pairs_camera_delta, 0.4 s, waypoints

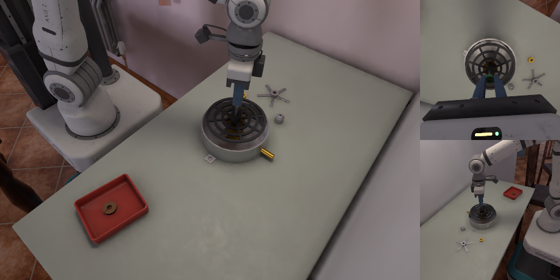R 67 -101 661, -1 62 78, 22 -76 61, 18. Camera 604, 1 -62 -79

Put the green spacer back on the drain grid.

position x=+0 y=+3 z=+4 rotation rx=+0.0 ry=+0.1 rz=+0.0 grip=-10
